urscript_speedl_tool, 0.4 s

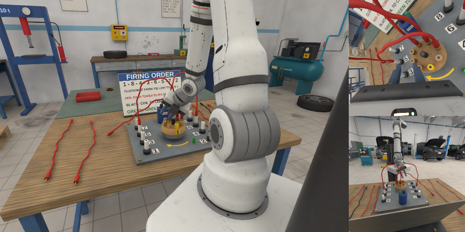R -36 318 745, -46 72 51, 84 54 0, 32. Base. Camera 475, 0 40 91, 100 0 0

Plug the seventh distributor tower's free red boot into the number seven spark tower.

speedl(in_tool([-0.061, -0.103, 0.073, -0.16, 0.13, 0.69]), a=5)
rq_move(182)
set_base([0.000, 0.000, 0.000])
